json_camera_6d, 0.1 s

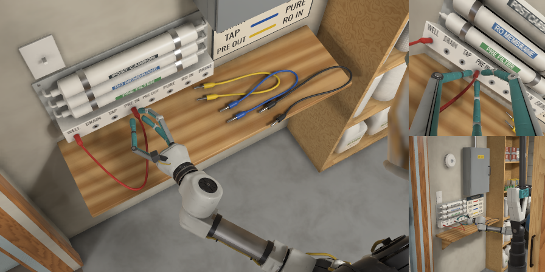R -169 -48 1361, -57 -65 50, 81 -55 20, 25, tips 0 -19 200, 16 10 200, -16 10 199. Base. Camera 2092, 0 -43 -90
{"arm": {"position": [-0.169, -0.048, 1.361], "rotation": [-0.146, -0.524, -0.839, 0.808, -0.552, 0.204], "gripper": 0.025, "thumb": [0.000, -0.019, 0.200], "index": [0.016, 0.010, 0.200], "middle": [-0.016, 0.010, 0.199]}, "base": [0.000, 0.000, 0.000]}

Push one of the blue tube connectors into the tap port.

{"arm": {"position": [-0.155, -0.052, 1.345], "rotation": [-0.172, -0.503, -0.847, 0.775, -0.600, 0.198], "gripper": 0.026, "thumb": [0.000, -0.020, 0.200], "index": [0.017, 0.010, 0.200], "middle": [-0.017, 0.010, 0.199]}, "base": [0.000, 0.000, 0.000]}
